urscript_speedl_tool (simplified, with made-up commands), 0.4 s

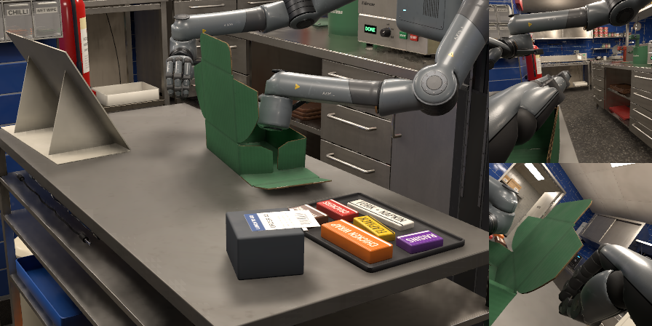R -159 433 1968, -2 74 -67, -1 -67 -74, 0, tips 17 40 124, 24 52 125, 6 52 125, -13 53 121. L 86 515 1933, 34 70 63, 55 39 -74, 28, tips 58 -103 74, 33 -143 97, 6 -153 102, -22 -143 99. Base. Camera 1404, 0 30 95, 100 1 0

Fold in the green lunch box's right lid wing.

right: speedl(in_tool([0.028, 0.031, 0.029, -0.01, 0.03, -0.02]), a=5)
right: rq_move(255)
right: set_thumb([0.003, 0.024, -0.009])
right: set_index([-0.002, -0.013, -0.004])
right: set_middle([0.000, -0.007, -0.004])
right: set_ring([0.000, 0.000, 0.000])
left: speedl(in_tool([0.000, 0.000, 0.000, 0.00, 0.00, 0.00]), a=5)
left: rq_move(181)
left: set_thumb([0.000, 0.000, 0.000])
left: set_index([0.000, 0.000, 0.000])
left: set_middle([0.000, 0.000, 0.000])
left: set_ring([0.000, 0.000, -0.004])
set_base([0.000, 0.000, 0.000])
